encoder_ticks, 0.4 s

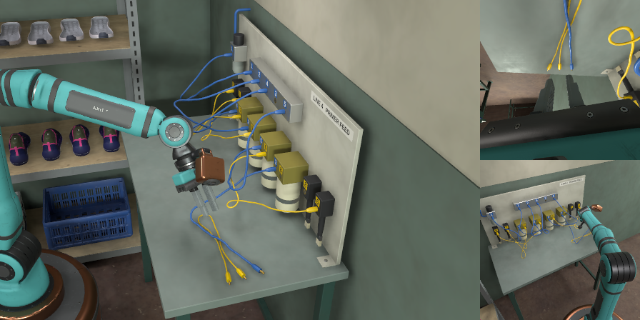R joints 27 -3 108 -27 51 52, 607 -369 141, 23 -52 -82, 91 41 0, 22. Camera 278 -1407 983, 31 79 -53, 93 -35 2
2357,2010,3271,1737,2624,2635,22

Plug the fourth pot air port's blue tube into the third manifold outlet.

2407,2129,3199,1735,2562,2621,22
